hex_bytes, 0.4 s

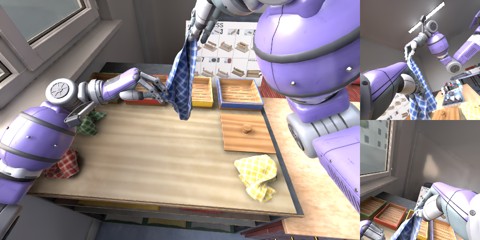R 27 139 357, -35 88 31, 11 -29 95, 0, tips 15 42 124, 22 50 125, 4 47 125, -13 47 122. L -53 281 308, 83 56 2, -54 80 -26, 0, tips 10 -57 120, 21 -46 124, 4 -60 130, -13 -47 122. Base. Head 0 50. Camera 539, 0 77 64, 100 0 0

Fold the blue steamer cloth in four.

8078017F5800800800FF3800800800800800800800800800800800800807806811800800800FEC800800800800800800800800800800800800800800800800800
